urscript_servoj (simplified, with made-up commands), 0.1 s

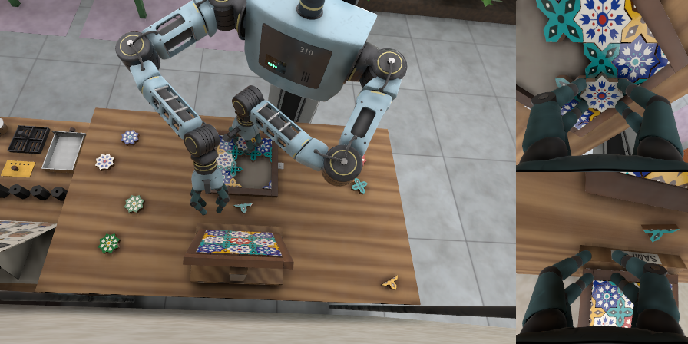R joints 78 35 -89 104 -120 62 130, 530 -34 78, 41 29 -87, -57 82 0, 27, tips 19 -22 131, 19 21 131, -19 21 131, -19 -21 131. L joints 73 7 -95 114 -108 90 -2, 267 -57 37, 0 0 -100, -35 -94 0, 39, tips 19 27 130, 19 -28 131, -19 -28 131, -19 27 131. Torso joints 679. Base. Camera 733 147 897, -41 -12 -91, -44 89 8
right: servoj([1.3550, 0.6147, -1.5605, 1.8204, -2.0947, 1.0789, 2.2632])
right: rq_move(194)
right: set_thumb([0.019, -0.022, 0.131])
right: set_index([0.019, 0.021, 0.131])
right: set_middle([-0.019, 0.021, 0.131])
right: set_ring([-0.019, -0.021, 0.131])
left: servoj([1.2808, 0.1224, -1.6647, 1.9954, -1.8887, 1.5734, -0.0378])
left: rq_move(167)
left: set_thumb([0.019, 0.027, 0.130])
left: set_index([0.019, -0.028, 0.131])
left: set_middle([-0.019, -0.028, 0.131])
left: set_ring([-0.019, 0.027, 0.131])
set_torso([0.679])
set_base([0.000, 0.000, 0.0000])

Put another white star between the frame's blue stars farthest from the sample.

right: rq_move(195)
right: set_index([0.019, 0.022, 0.131])
left: servoj([1.2798, 0.1221, -1.6668, 1.9951, -1.8910, 1.5723, -0.0372])
left: rq_move(201)
left: set_thumb([0.019, 0.023, 0.129])
left: set_index([0.019, -0.020, 0.129])
left: set_middle([-0.019, -0.020, 0.129])
left: set_ring([-0.019, 0.019, 0.129])
set_base([0.000, 0.000, -0.0003])
